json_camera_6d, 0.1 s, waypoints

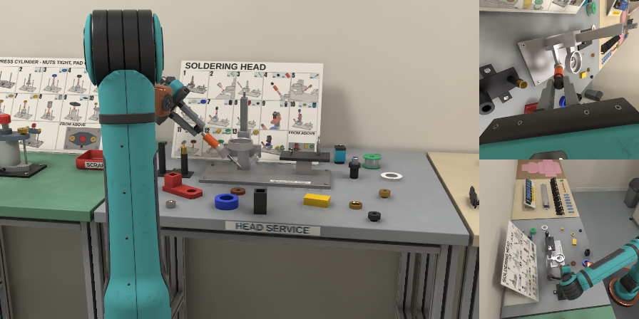R -109 -81 1455, 74 67 7, 65 -69 -31, 18. Camera 468, 0 -96 -28
{"arm": {"position": [-0.109, -0.081, 1.455], "rotation": [0.154, -0.277, 0.948, 0.653, -0.692, -0.308], "gripper": 0.018}}

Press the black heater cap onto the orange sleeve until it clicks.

{"arm": {"position": [-0.098, -0.072, 1.457], "rotation": [0.153, -0.277, 0.948, 0.652, -0.693, -0.308], "gripper": 0.000}}
